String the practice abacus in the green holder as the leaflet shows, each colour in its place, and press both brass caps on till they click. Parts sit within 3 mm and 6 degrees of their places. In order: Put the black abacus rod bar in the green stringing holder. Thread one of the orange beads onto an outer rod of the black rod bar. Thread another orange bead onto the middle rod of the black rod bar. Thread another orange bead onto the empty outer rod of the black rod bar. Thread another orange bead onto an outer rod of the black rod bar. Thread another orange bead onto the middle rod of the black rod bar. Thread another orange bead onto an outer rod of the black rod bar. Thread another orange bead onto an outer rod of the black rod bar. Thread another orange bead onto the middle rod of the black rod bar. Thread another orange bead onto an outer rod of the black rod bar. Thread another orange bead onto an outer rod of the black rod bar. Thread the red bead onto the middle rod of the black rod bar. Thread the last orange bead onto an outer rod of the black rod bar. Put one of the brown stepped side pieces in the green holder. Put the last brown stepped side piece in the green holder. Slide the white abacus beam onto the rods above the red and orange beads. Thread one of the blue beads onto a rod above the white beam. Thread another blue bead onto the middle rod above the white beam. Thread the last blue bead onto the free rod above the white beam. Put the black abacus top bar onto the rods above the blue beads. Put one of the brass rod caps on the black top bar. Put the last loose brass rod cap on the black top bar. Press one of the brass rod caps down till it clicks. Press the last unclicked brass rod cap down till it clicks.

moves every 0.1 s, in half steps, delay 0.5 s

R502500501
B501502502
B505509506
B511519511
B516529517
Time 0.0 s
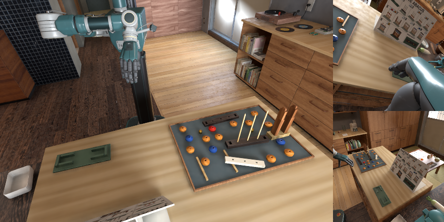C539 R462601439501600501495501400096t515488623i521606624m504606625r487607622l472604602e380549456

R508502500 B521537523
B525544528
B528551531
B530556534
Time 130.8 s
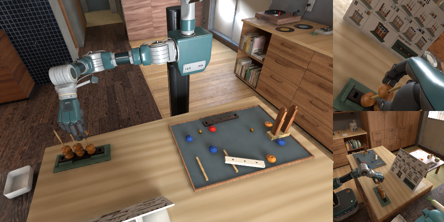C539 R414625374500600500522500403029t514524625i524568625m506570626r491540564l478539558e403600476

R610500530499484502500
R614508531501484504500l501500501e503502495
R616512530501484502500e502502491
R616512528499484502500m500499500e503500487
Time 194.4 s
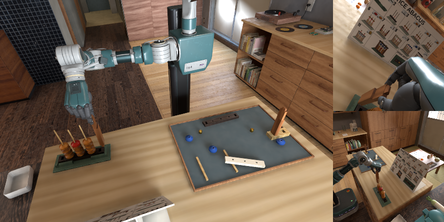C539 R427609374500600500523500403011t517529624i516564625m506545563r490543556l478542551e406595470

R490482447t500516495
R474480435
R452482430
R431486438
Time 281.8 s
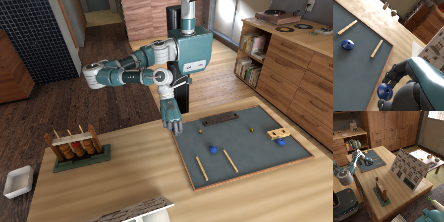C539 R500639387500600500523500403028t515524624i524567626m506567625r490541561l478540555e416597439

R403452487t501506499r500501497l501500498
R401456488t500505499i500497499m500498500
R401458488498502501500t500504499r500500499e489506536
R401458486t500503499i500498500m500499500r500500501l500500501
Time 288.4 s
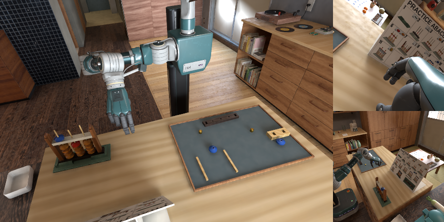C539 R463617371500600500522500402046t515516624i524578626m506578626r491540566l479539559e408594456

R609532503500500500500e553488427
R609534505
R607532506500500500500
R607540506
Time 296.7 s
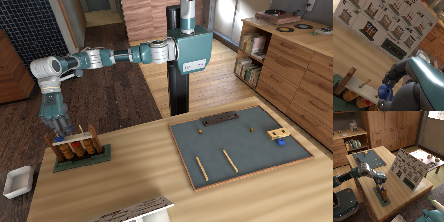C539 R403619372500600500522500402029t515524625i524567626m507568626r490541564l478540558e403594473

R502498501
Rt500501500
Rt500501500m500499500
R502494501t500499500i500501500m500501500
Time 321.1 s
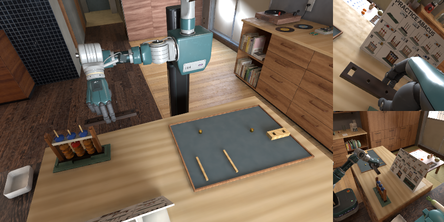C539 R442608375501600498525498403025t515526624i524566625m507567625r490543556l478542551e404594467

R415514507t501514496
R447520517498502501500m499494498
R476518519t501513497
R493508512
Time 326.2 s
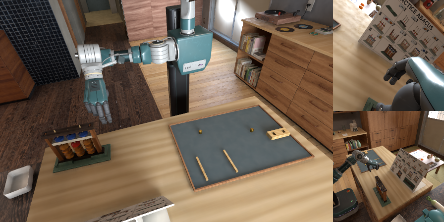C539 R442612380498600499522500403044t515517624i524576625m506576625r490540566l478539560e403594473

R606534523
R606536523
R606536525501500498500
R606536525
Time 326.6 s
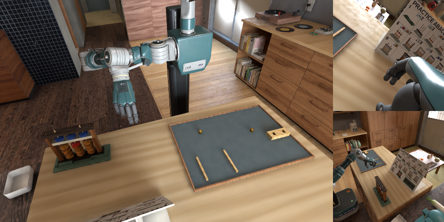C539 R465618385499600499522500402044t515517624i524576625m506576625r490540566l478539560e404593467

R604538523
R604540523
R604542525
R602542524502500499500e574480413
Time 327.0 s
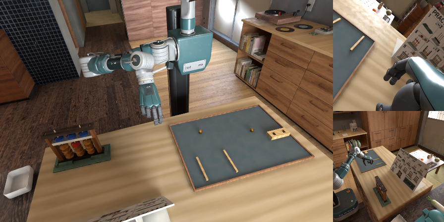C539 R486625389499600500523500403044t515517624i524576625m506576625r490540566l478539560e408594454

R596542523e576470423
R586540520e578490435
R565540517e560518453
R542530509e540516472
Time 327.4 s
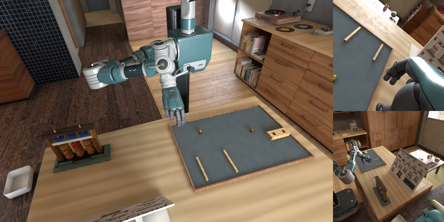C539 R508633394500600500523500403044t515517624i524576625m506576625r490540566l478539560e419597434

R519516507
hold
R501500504
hold
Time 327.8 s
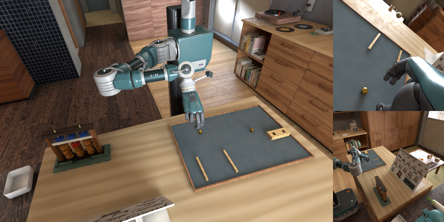C539 R527642398500600501523501403044t515517624i524576625m506576625r490540566l478539560e436596417

R502502501t500503500i500497500m500497500
R502514501t500505500i500495500m500495500
R504528501
R504538501t500504500i500495500m500495500
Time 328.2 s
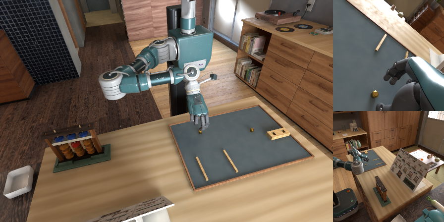C539 R530645399500600501522501403044t515517624i524576625m506576625r490540566l478539560e442598413

R504540501t500504500m500496500
R502538501
R501530502498502499500t500507499i499496499m500497499r500500499l501500499
R501516502t499501500i500499500m500499500r500500499l501500500
R501506502500500500500t500505499i499497499m500497499l500500499
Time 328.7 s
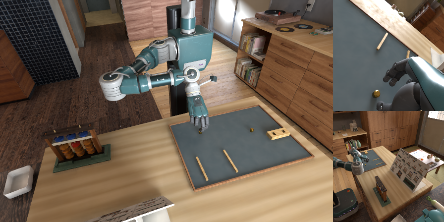C539 R530648399500600501523501403036t515521624i524572625m506572625r490540566l478539560e442599413

Rt500498501i500501501m500501501r500500501l500500501
hold
hold
Rm500501500
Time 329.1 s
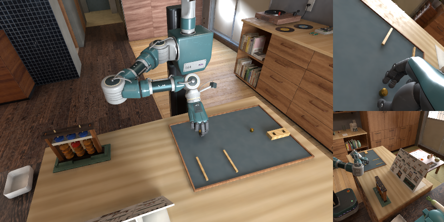C539 R531656399500600500522500402028t516525624i524568625m506568625r490540566l478539560e442603413

Rt500506500i500494500m500494500
Rm500494500l500500499
Rt500506500i500493500
Rt500506500i500493500m500494500
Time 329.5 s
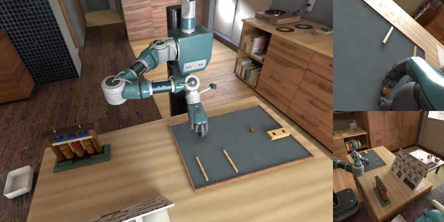C539 R531657399500600500522500402027t515526625i523568626m506568625r490540566l479539560e442604414

Rt500505500i500493500m500494500
Rt500505500i500493500m500494500
Rt500501499i500498499m500494499
Rt500506498i499496498m500498498r500500499
R501500504t501511497i499495498m500497498r500500497l501500498
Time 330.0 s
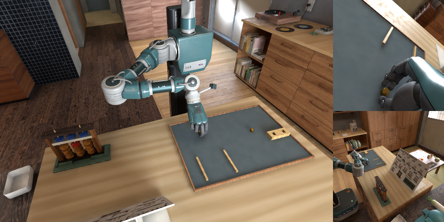C539 R531657399500600500522500402017t515531625i523562626m506563626r490540567l478539560e442604414

Rt501514496
Rt501511497r500500497l501500497
Rt501509497i499494498m500496498r500500497
R501490502t502508498r500500497l500500498
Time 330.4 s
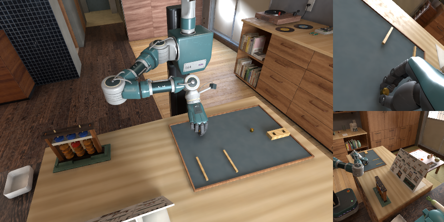C539 R531656399500600500522500402009t515533625i524557627m506557626r490540567l478539559e442604414

R501472502r500500497l500500498
R487452499
R464436496t502509497i498495498r500500497l501501498e455460527
R437430490
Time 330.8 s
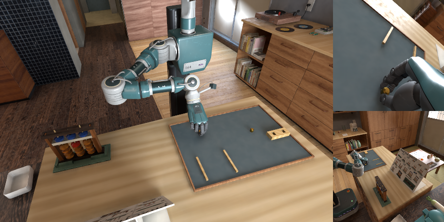C539 R531657399500600500522500402007t515535624i524557626m506558626r490540564l479539557e442604414

R420432487t502510497r500501498l500501498
R410438483i499494498r500501498
R406444482498500501500l500501498
R403450481r499501499l500501499e422484600
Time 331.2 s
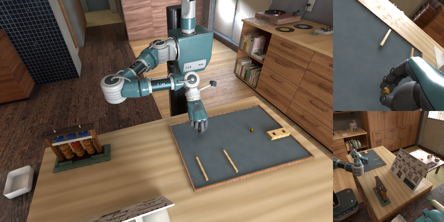C539 R530652398500600500522500402008t515535625i525556626m507558625r490540560l479539555e441602414

R400454482i498494498m499495498r499501499l500501499
R399456480t503510497
R397458481t503512497i498493498r500502499
R397458481
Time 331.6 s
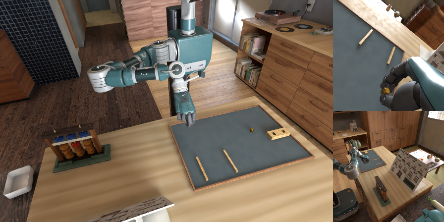C539 R514638395500600500522500402007t515535624i524557626m507558625r490541558l479541552e426595427

R397460481t502512496i498492497
R397462481
R397464481498500501500
R395466481
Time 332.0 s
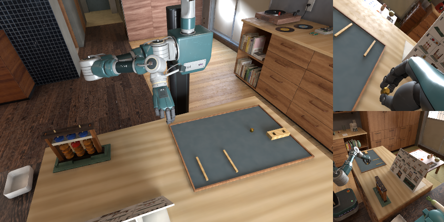C539 R493629391500600500522500402007t515535624i524557626m506557625r490541557l478542551e412593447

R395466481
R395468481499502502500e496508530
R395470481e498508521
R395472481e501508512
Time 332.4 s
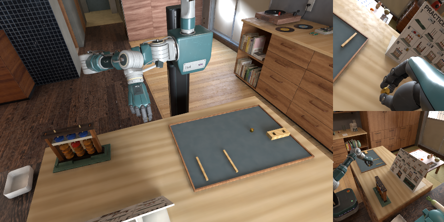C539 R472620386501600500522500402007t515535624i524557626m506557625r490543556l478542551e405594462

R393472480e499504504
R395478481
R400482482
R417490485
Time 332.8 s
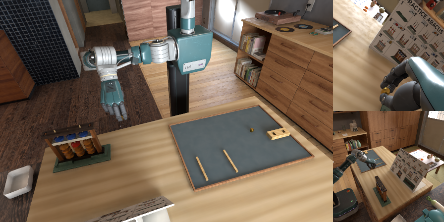C539 R450614382500600500522500402007t515535624i524557626m506557625r490543556l478542551e404595471

R441498489
R467504494
R487502499
hold
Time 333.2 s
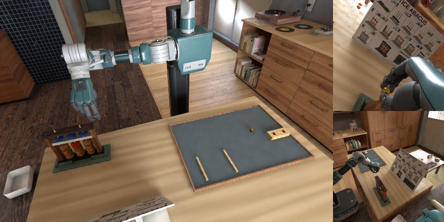C539 R428609377501600500522500402007t515535624i524557626m506557625r490543556l478542551e403596472

hold
hold
hold
R503508503
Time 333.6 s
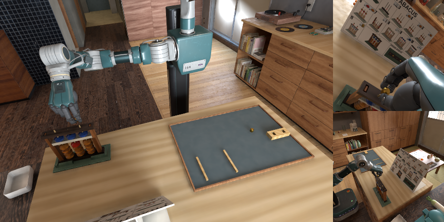C539 R414608375501600500522500402007t515535624i524557626m506557625r490543556l478542551e404595471

R503516503
R501516504
R501514504
R503512503
R502512501
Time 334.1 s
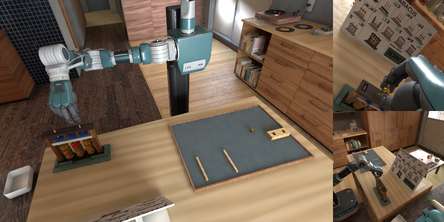C539 R414608374500600500522500402007t515535624i524557626m506557625r490543556l478542551e404595471

R502510501
R502510501
hold
hold
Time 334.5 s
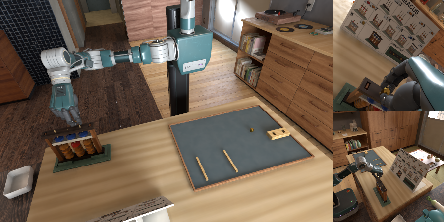C539 R414611375500600500522500402007t515535624i524557626m506557625r490543556l478542551e403596473

R503500503
hold
Rt501508498i499494498m500497499
Rt500503499i500498499m500499499
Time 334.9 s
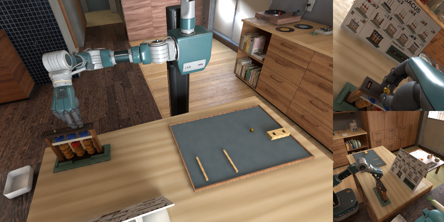C539 R414614375500600500522500402006t515535624i524557626m506557625r490543556l478542551e403596474

Rt500499500i500501500m500501500
Rt501499500i500502500m500501500
Rt501498500i499502500m500502500
Rt501498500i500502500m500503500
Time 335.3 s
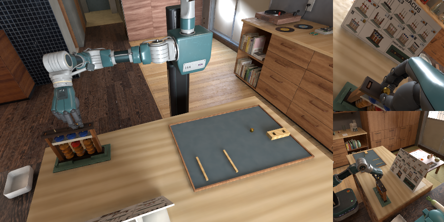C539 R414614375500600500522500402006t515535624i524557626m506557625r490543556l478542551e403596474

Rt500495500i500507500m500506500r500499501l500499501
Rt500492500i500510500m500510500r500500503
Rt500494500i500508500r500499504l500498505
Rm501504500r500498507l500499504
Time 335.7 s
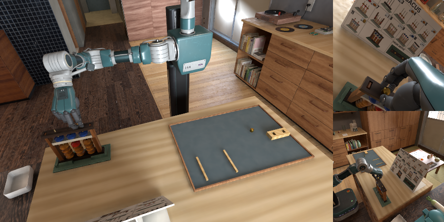C539 R414614375500600500522500402010t515534624i524558626m506558625r490543556l478542551e403596474

Rl501498504
Rr500499504l501499504
R501496502m500499500r500500502
R501480502r500500502
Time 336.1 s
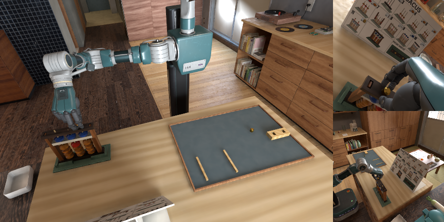C539 R414614375500600500522500402021t515529624i524565626m506565625r490542557l478541552e403596474

R509464504l500500501
R541466507
R575480510
R601494514e500504494
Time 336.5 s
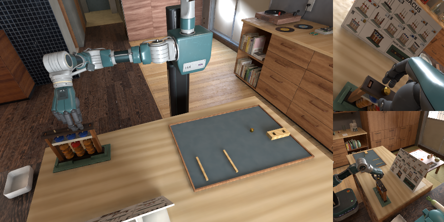C539 R414614375500600500522500402028t515526624i524569626m507569625r490540564l479539557e403596474

R614506514e502504491
R616512516e500500485
R616514516
R616516516
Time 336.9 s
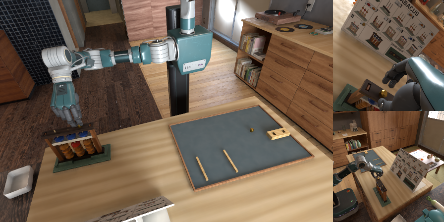C539 R417609375500600500522500402028t515525624i524569626m506568625r490540566l479539559e403595473

R616518516501498498500
R616518516
R614518516
R614518516
